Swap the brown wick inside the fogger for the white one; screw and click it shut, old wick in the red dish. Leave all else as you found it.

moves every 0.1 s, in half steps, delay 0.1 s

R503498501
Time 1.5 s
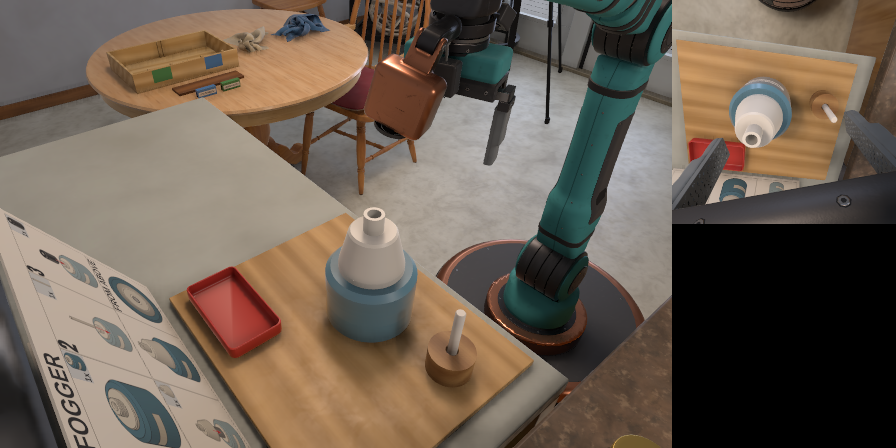C539 R536584384500600500585500447110

R499504503497502504500
R493512504492508511460
R487522506484514517460
R482528509477518525460
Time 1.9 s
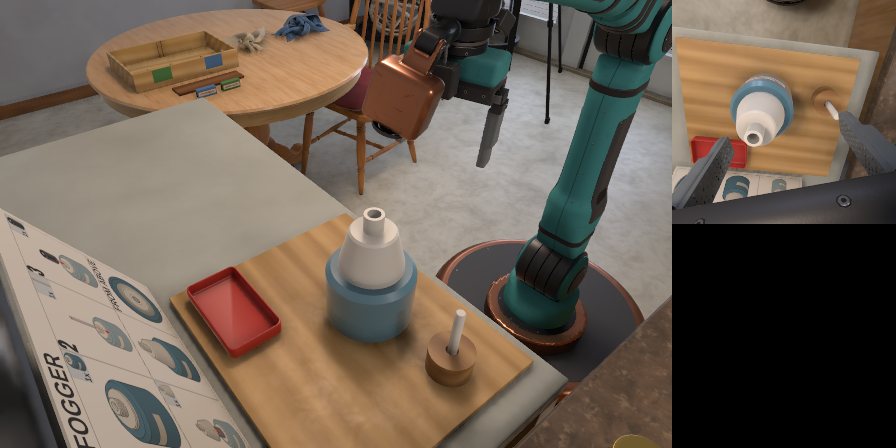C539 R535586385497600497583501445089

R479534511473522527500
R476536510471522531500
R476538510470522529500
R476536510470522529500
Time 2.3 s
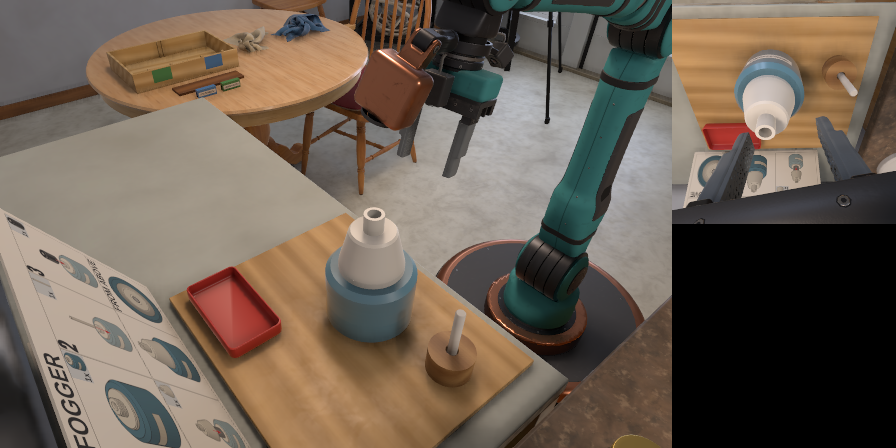C539 R531592386479596483575504434060

R477534512470522529500
R476534510468522530500
R479530511471520526500
R483526511473516522500
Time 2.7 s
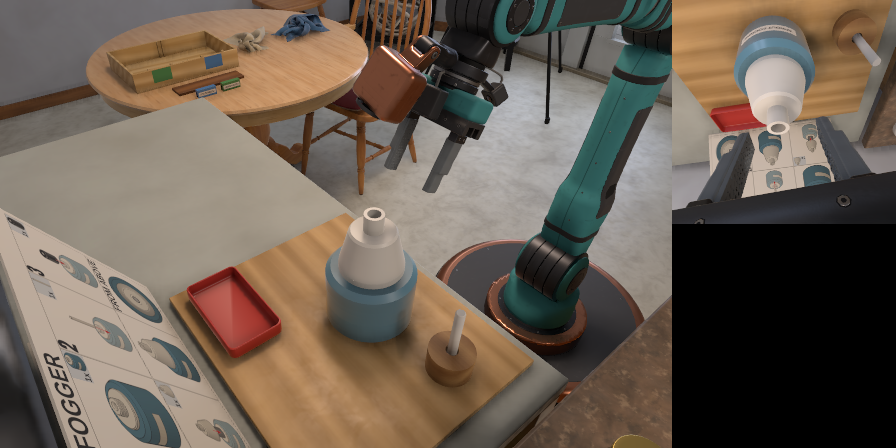C539 R526599388461587470565503424060

R488516508483510515500
R496508504
R499500503496502502500
hold
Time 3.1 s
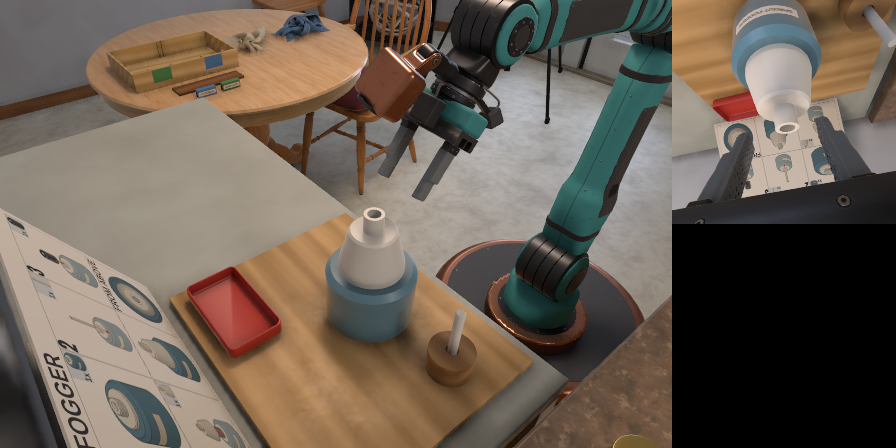C539 R524602389452580464560500420060

hold
R503498501
hold
hold
R503496501
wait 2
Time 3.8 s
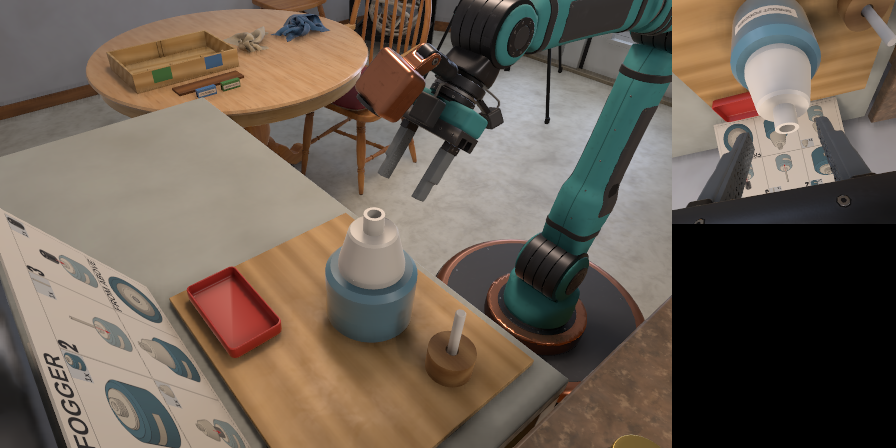C539 R524602389452580464560500420060

R504498503
hold
hold
R494506496
R484514490501500502500
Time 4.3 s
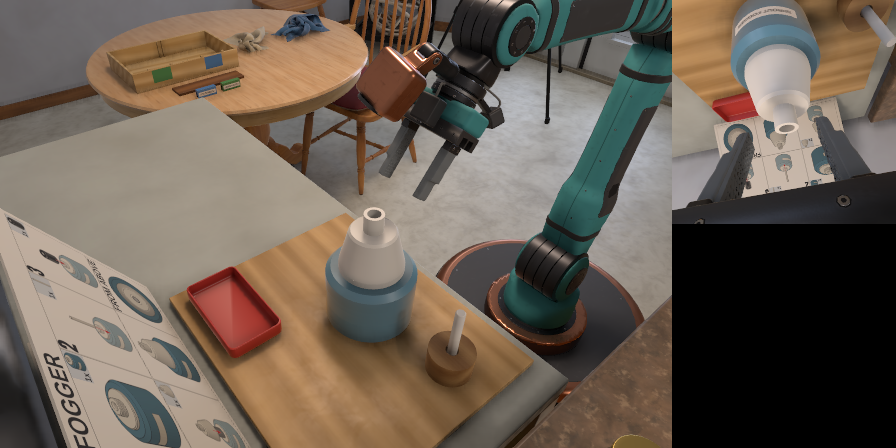C539 R525602389452580464560500420060

R470530481
R464538473
R462542474
R468538476
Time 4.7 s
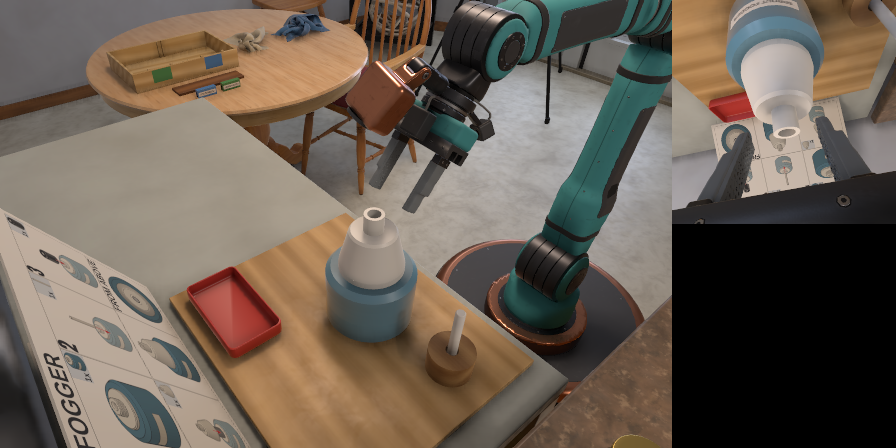C539 R519607385451580465560501420060

R476528483
R482520487
R489510492
hold
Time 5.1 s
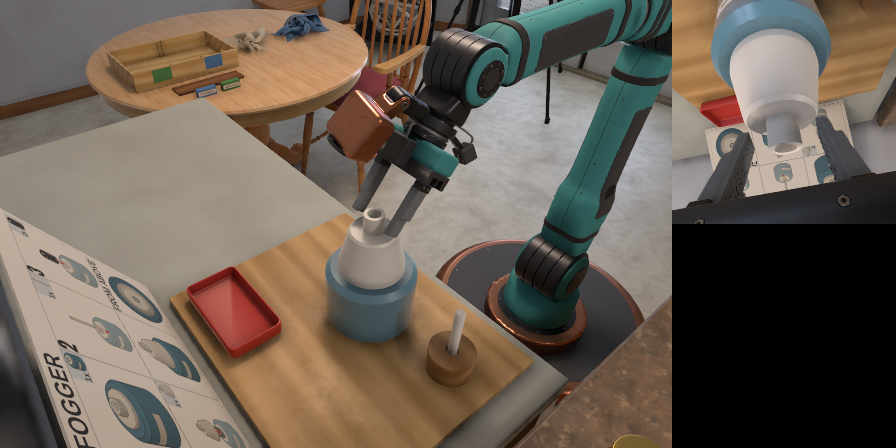C539 R515613382451580465560501420060

hold
R503496501498500501460
R501498502498500501460
R501498502500500500460
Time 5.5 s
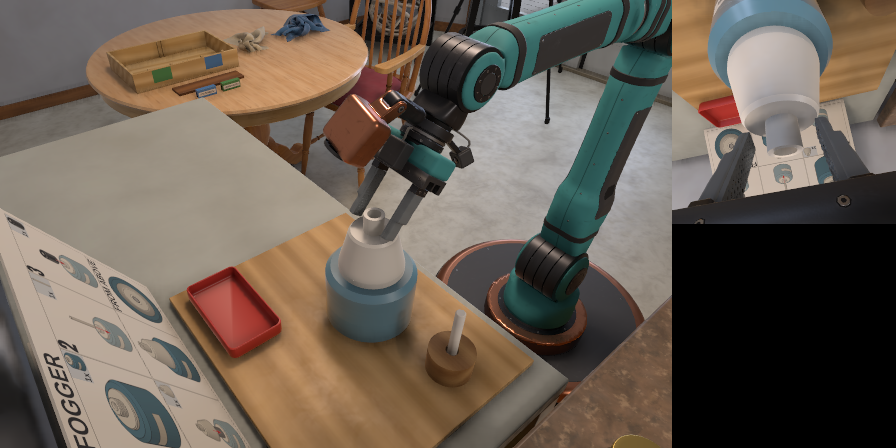C539 R514613381451580464560500420037

R501498502500500500470
hold
hold
R503484501
R503466501
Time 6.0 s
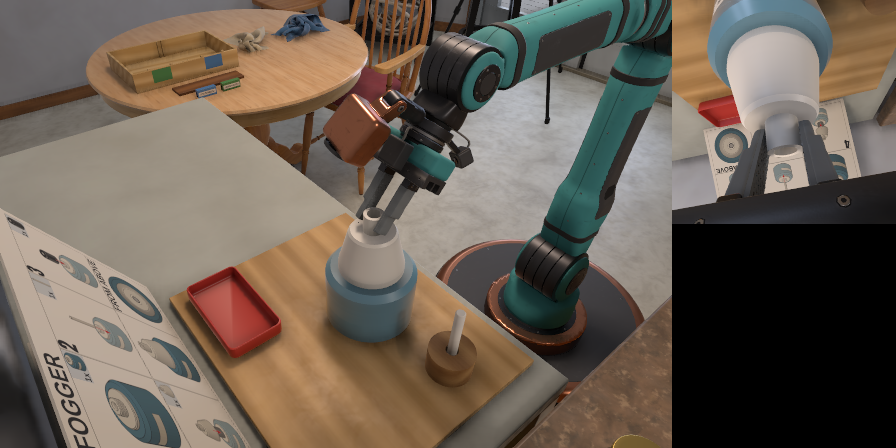C539 R514613381451580464560500420029

R503436501
R503416501
R502406504
R500414509
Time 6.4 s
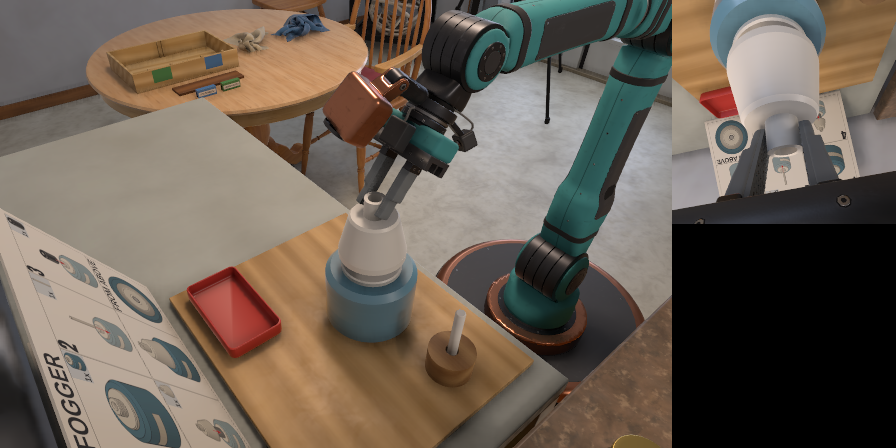C539 R514602381451580464560500420029

R493434530500502500500
R488454555500504500500
R481476586500508500500
R476494604501510502500
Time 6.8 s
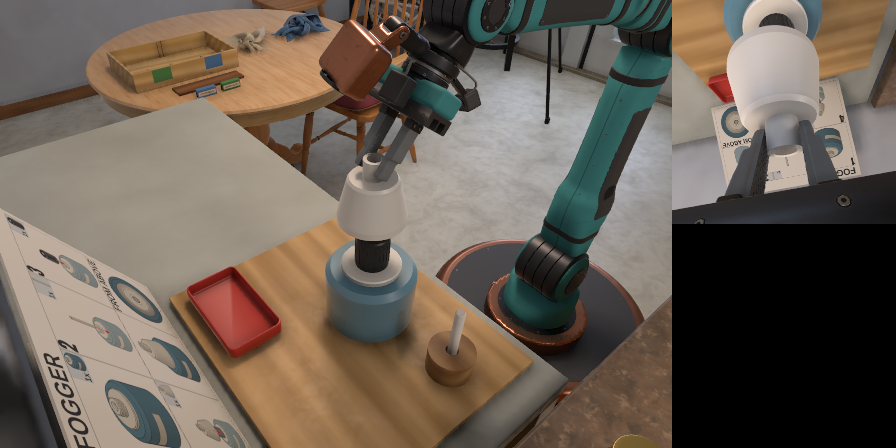C539 R513592386451580465559500419029

R474526609500514500500
R475554607501516502500
R478582594500518500500
R482600581501518502500
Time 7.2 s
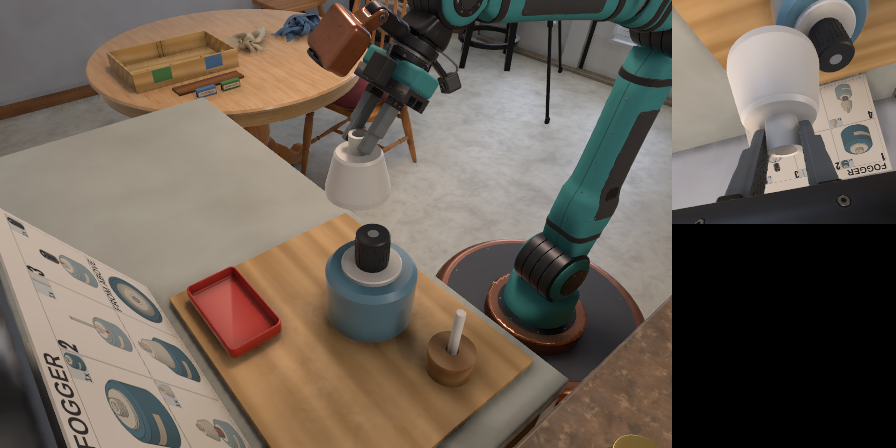C539 R508595404449580468553500415029

R486614561502518499500
R489624546503518501500
R493626530502516499500
R499620521501512502500
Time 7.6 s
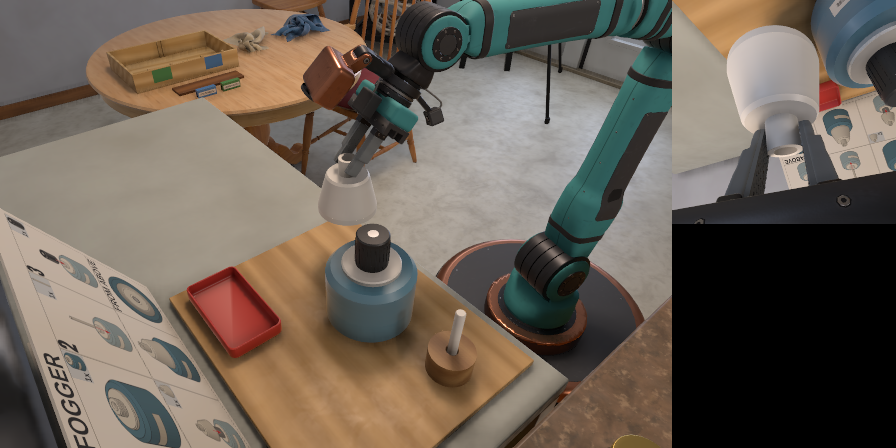C539 R505614416445580474543500410029

R501596511500508500500
R503572505
R502548504
R503534501
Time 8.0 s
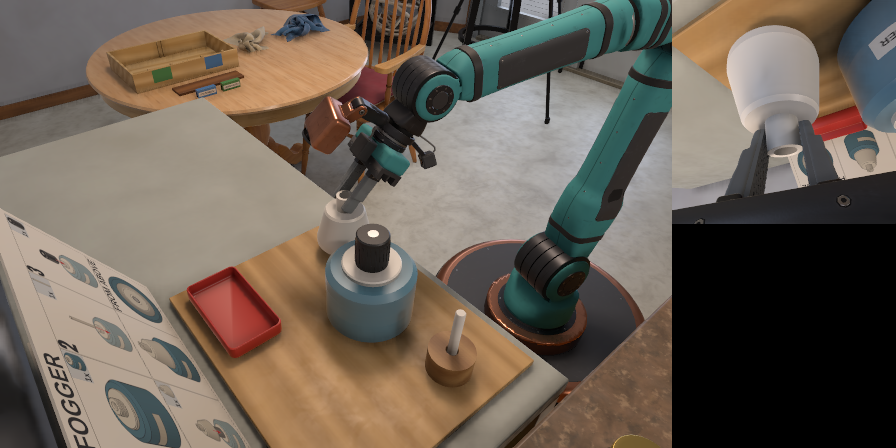C539 R504633419444580477538500407029

R503518501
hold
hold
hold
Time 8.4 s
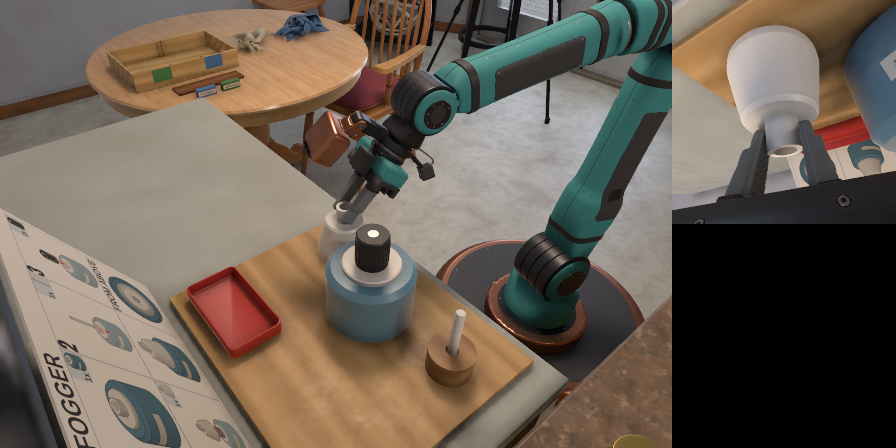C539 R505638419444580477538500407029

R501498502500500500531
hold
hold
R503498501
R503492501
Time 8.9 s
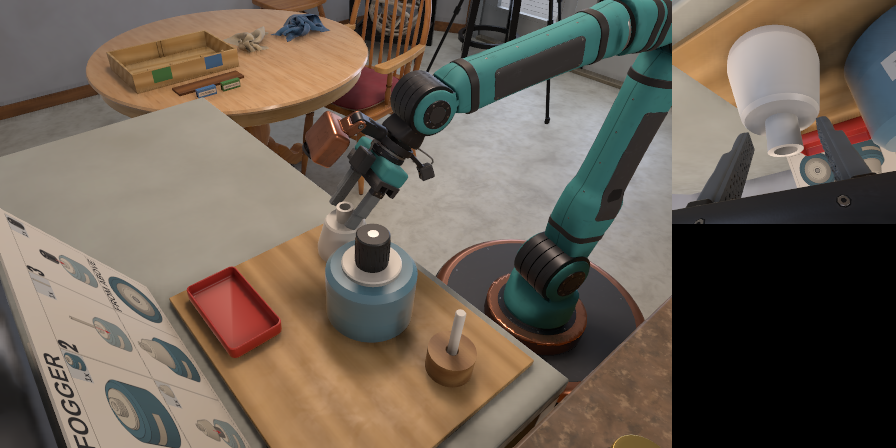C539 R504638419444580477538500407060

R503482501
R503466496496504497500
R505452488492512493500
R508446476482528482510
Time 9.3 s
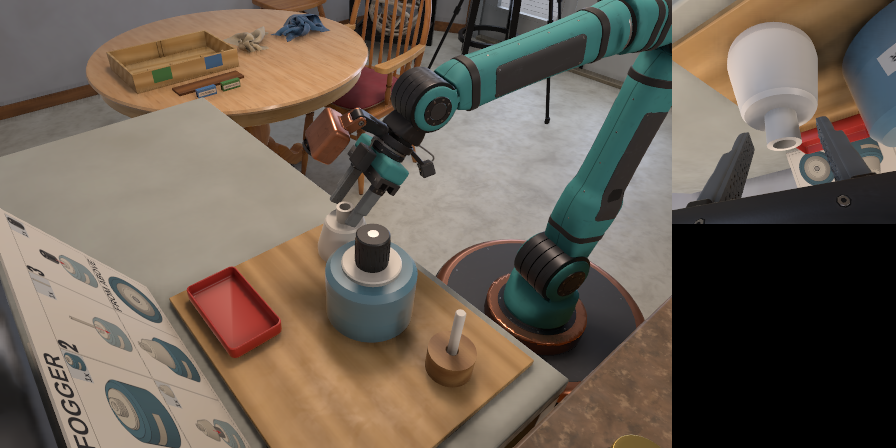C539 R505636418444580477537500407060

R512446467474548471500
R514448461467566461500
R515448459466574454500
R515450459468580454500
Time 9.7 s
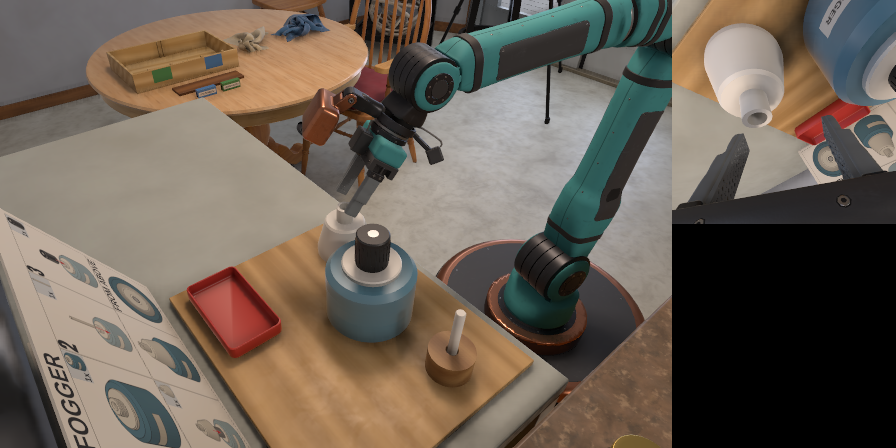C539 R507625412453586479504479402070

R516454456471582456500
R517460453477584458500
R520464450479586459500
R519470445484588459500
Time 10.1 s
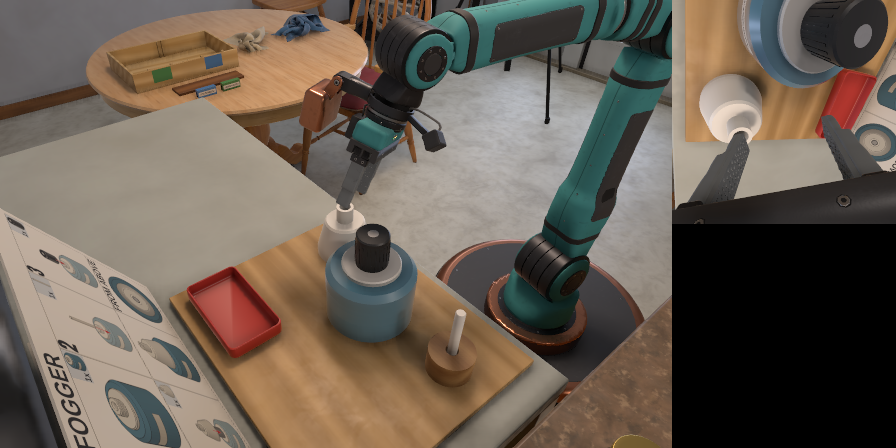C539 R509618405466593483456469416070

R519476444489590461500
R519484441495590462500
R519490439498590465500
R519494441503588470500
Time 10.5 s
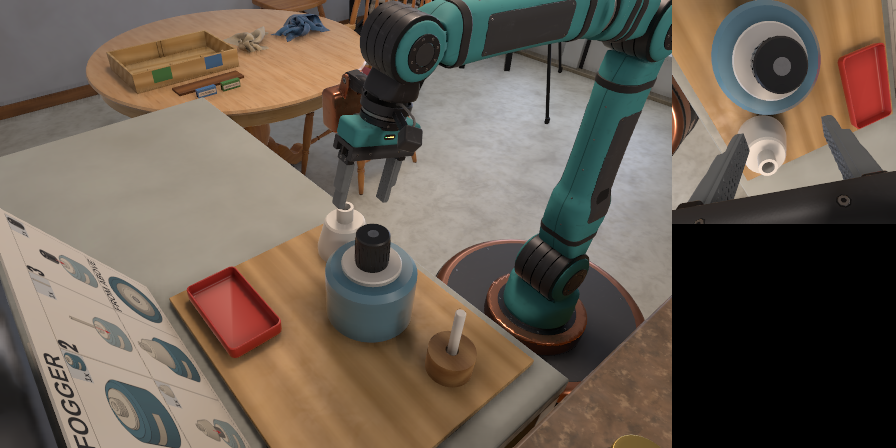C539 R512614395482598490413479456070

R519498444504584473500
R517500453507570479500
R512502467505550484500
R509502482504530491500
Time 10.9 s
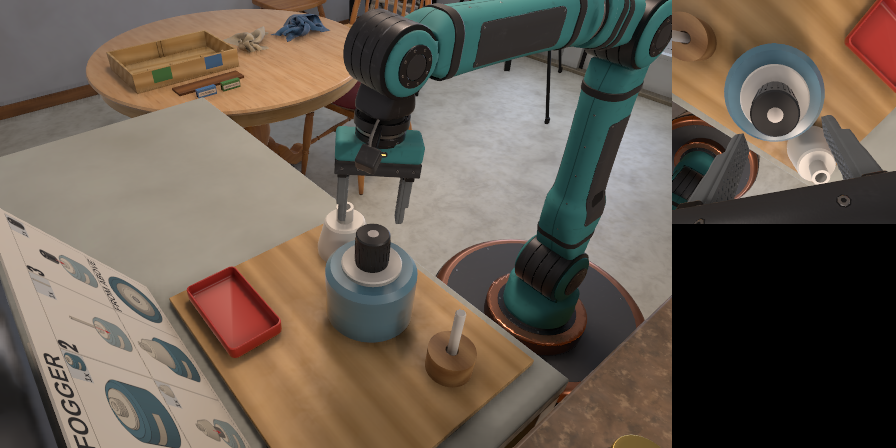C539 R515614385496600498400496507070

R505500493
hold
hold
hold
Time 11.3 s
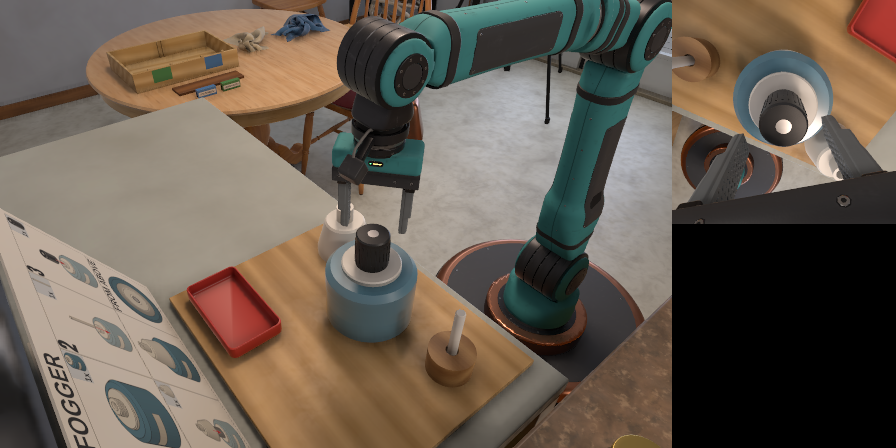C539 R515614382499600500402499520070

hold
R503508501
R504522500499500498500
R504540500
R503550501
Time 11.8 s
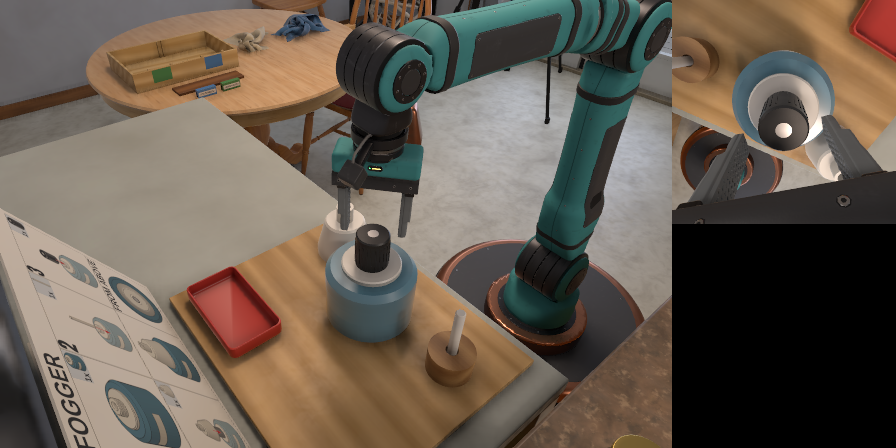C539 R516617382500600500402500520070

R503546501
R503536501
R503518501
hold
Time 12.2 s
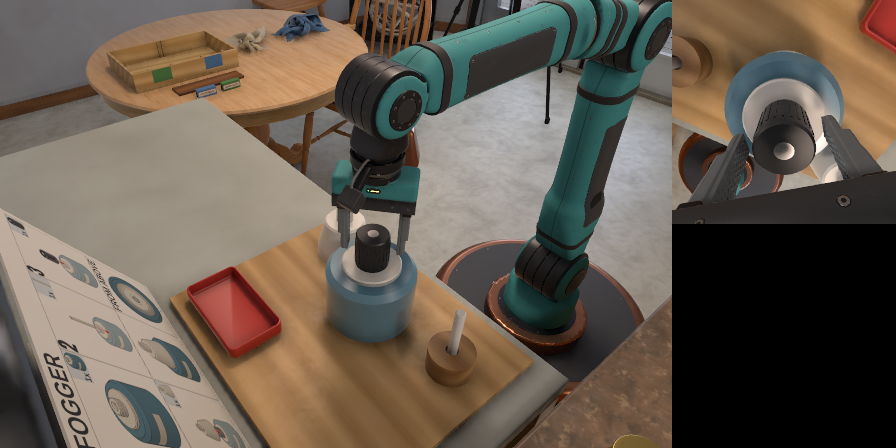C539 R516625382500600500402500520070

hold
R503496501500500500460
R503498501500500500460
R503498501500500500460
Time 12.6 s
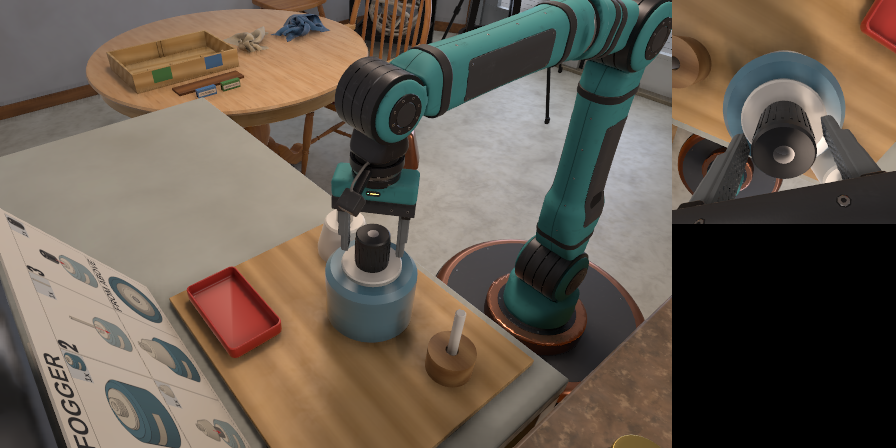C539 R516625382500600500402500520049

R503498501500500500460
R503498501500494500490
R503500501500456500490
R503500501500412500490
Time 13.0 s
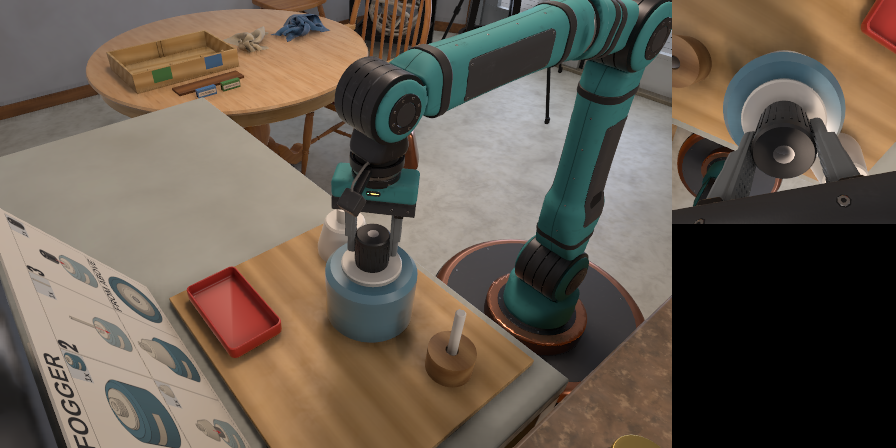C539 R516625382500600500402500518049

R503500501500380500500
R503502501500368500500
R503502501498368501500
R503502501498368501500
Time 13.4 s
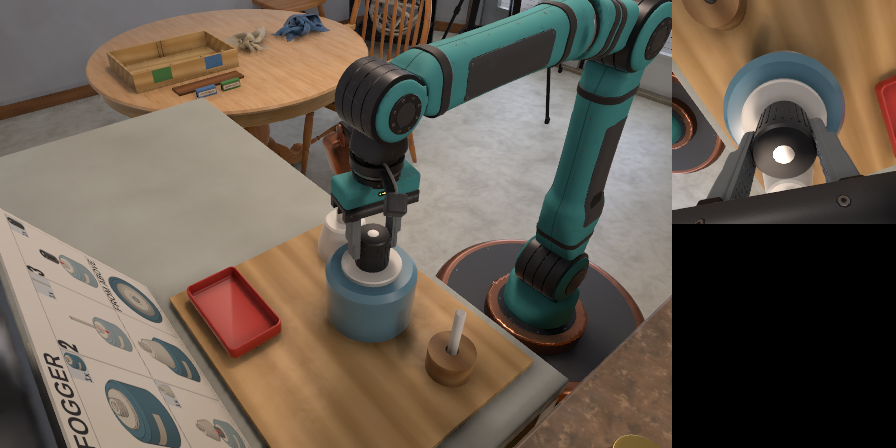C539 R516625382500600500420500440049

R503502501498370501500
R503502501500370500500
R503502501500370500500
R503502501498368501500
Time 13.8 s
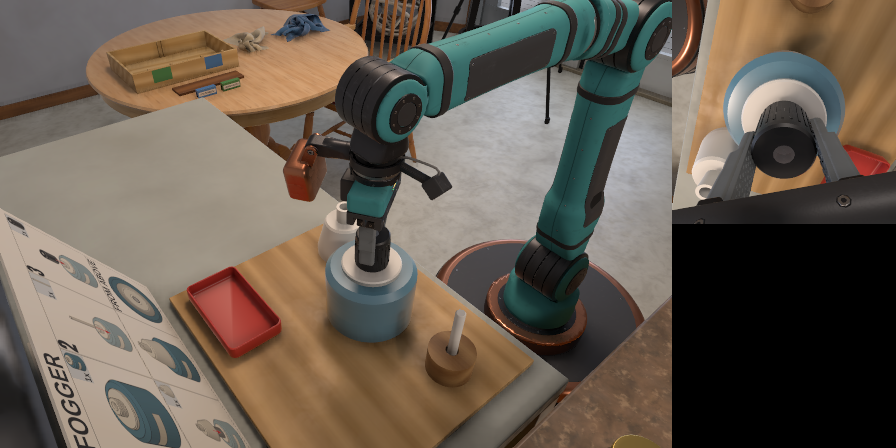C539 R515625382500600500488500401049

R503502501500368500500
R503502501500368500500
R503502501500370500500
R503502501500370500500
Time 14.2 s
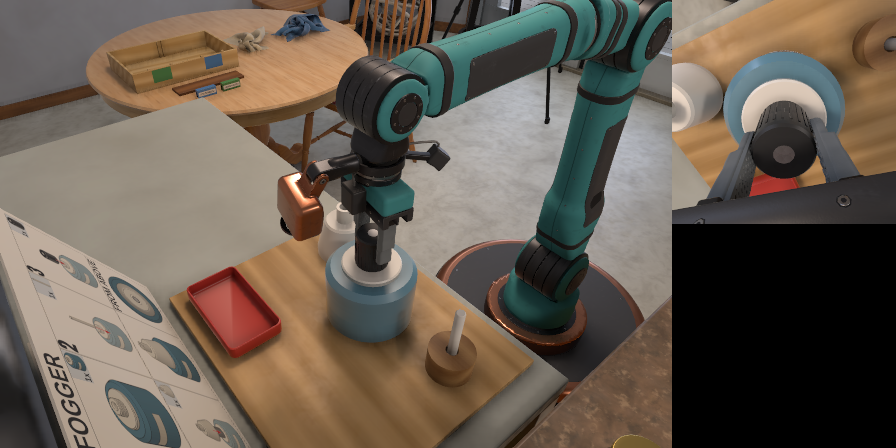C539 R515625382500600500556500417049

R503502501500370500500
R503502501500368500500
R503502501500368500500
R503500501500368500500
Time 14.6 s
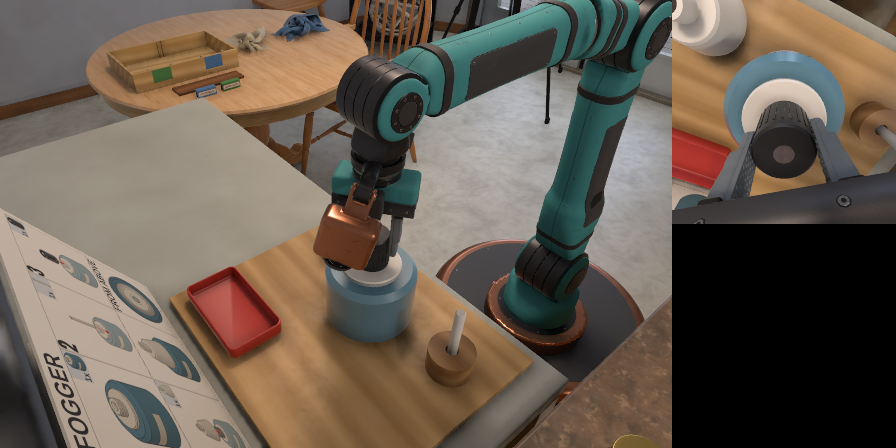C539 R516625382500600500600500494049

R503500501500370500500
R503500501500370500500
R503500501500370500500
R503500501500368500500
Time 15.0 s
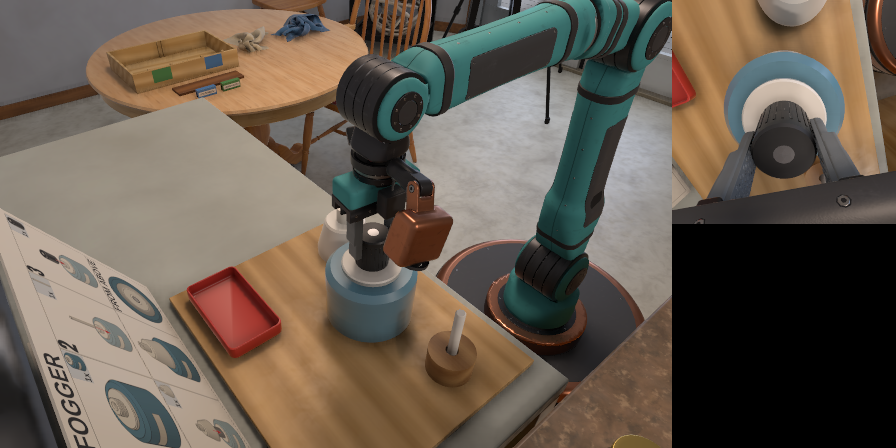C539 R516625382500600500580500560049

R503498501500368500500
R503498501500370500500
R503498501500370500500
R503498501500378500500
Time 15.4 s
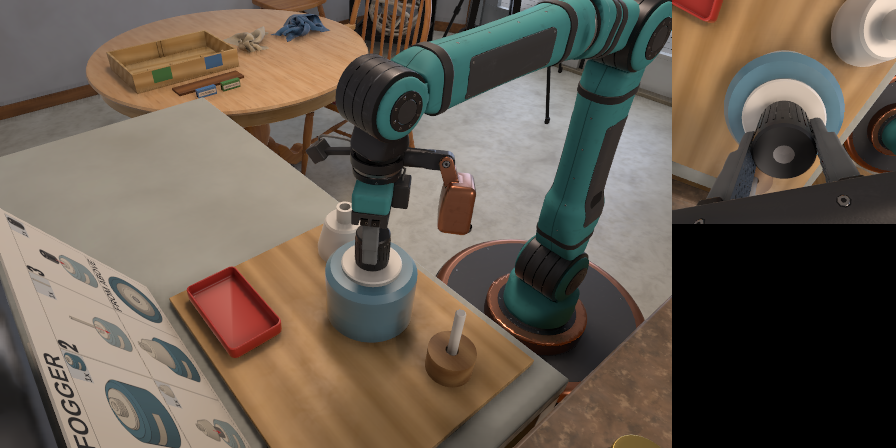C539 R516625382500600499510501599049

R503498501500416500500
R503498501500458500500
hold
hold
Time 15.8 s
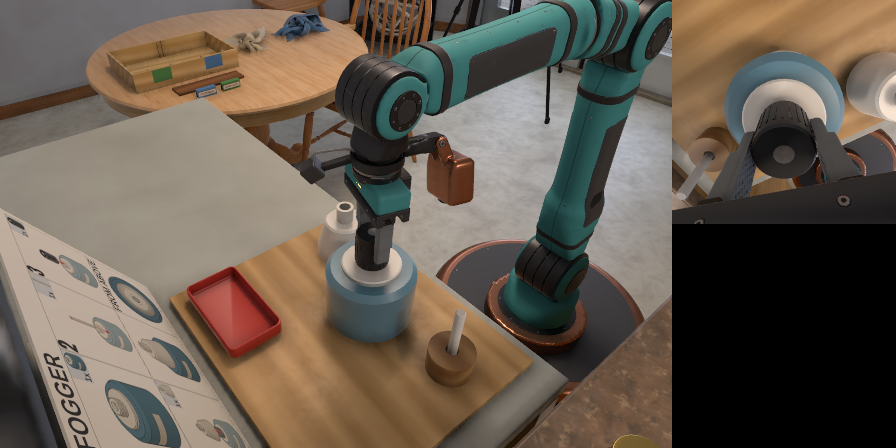C539 R516624382500600500463500593049

hold
R503498501500500500512
hold
hold
hold
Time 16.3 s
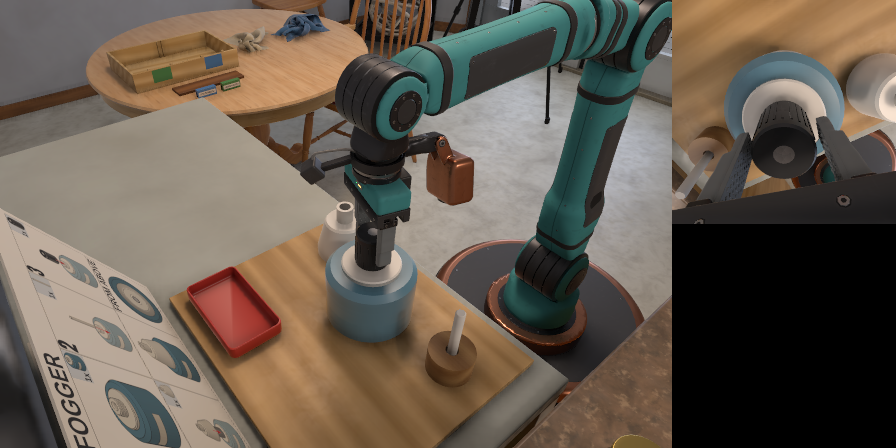C539 R516625382500600500463500593061

R503496501500508500500
R503496501500546500500
R503498501500592500500
R503498501500622500500
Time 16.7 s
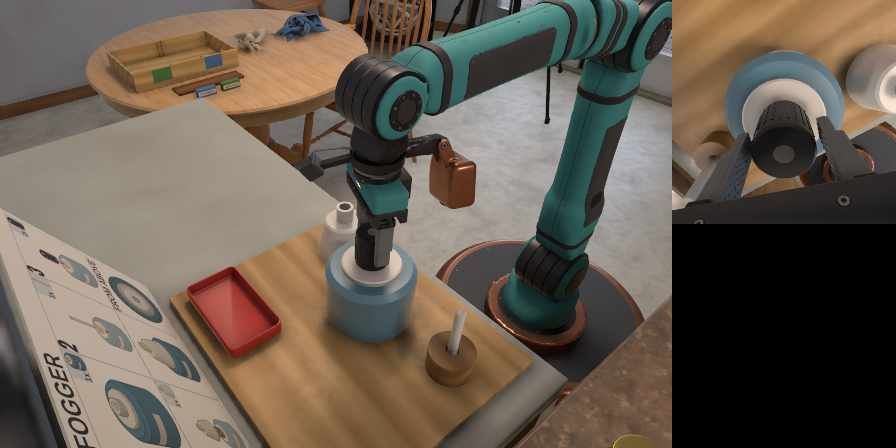C539 R516624382500600500487500599061

R503498501500632500500
R503496501500632500500
R503498501500634500500
R503498501500634500500
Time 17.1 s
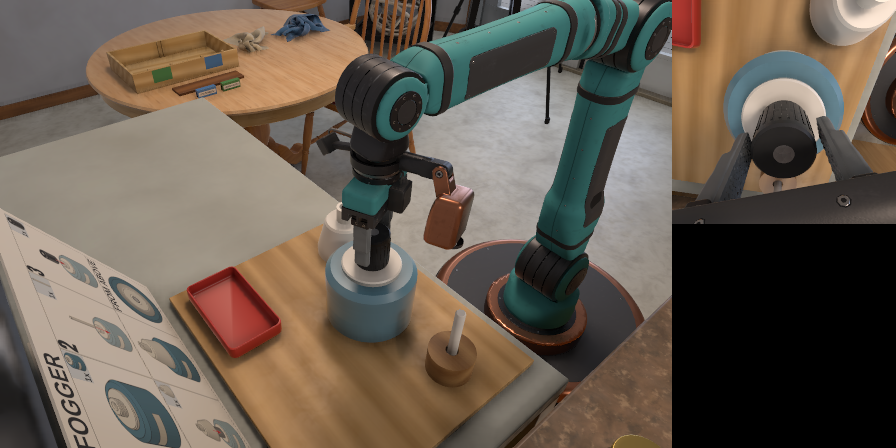C539 R516624382500600500556500583061

R501498502500634500500
R501496502500632500500
R503496501501632502500
R503498501501632502500
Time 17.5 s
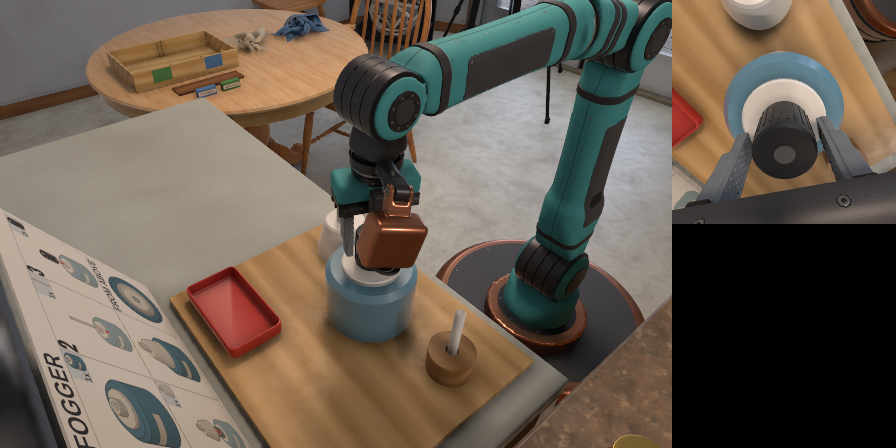C539 R515624382501600500599499514061

R503498501499634503500
R503498501498634501500
R503496501498634501500
R503496501500632500500
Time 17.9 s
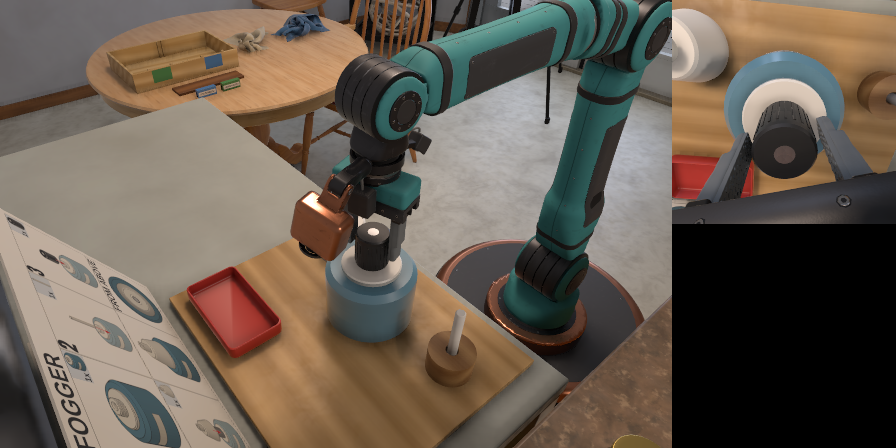C539 R515624382500600499577499436061

R503496501500632500500
R503498501502632499500
R503498501500632500500
R502498499503632501500
